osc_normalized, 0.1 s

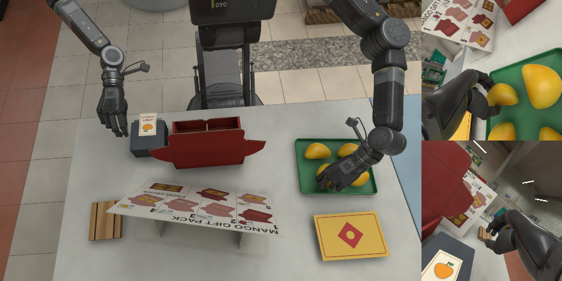R 418 -380 161, 57 0 -82, 82 0 57, 13, tips 15 33 124, 24 61 126, 6 60 125, -10 41 66, -21 39 60. L 601 267 40, 13 5 -99, -34 94 0, 38, tips 15 -18 124, 24 -74 125, 6 -67 125, -10 -41 63, -21 -40 56. Base. Camera 799 -112 894, -40 0 -92, 8 100 -3

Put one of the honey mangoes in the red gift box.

[0.000, 0.000, 0.000, 0.000, 0.000, 0.000, 0.73, 0.000, 0.000, 0.000, 0.000, 0.000, 0.000, 0.000, 0.000, 0.000, 0.000, 0.000, 0.000, 0.000, 0.000, 0.000, -0.011, -0.013, 0.057, 0.000, 0.000, 0.000, 0.54, 0.000, 0.000, 0.000, 0.000, 0.000, 0.000, 0.000, 0.000, 0.000, 0.000, 0.000, 0.000, -0.003, 0.001, -0.010, 0.000, 0.000, 0.000]
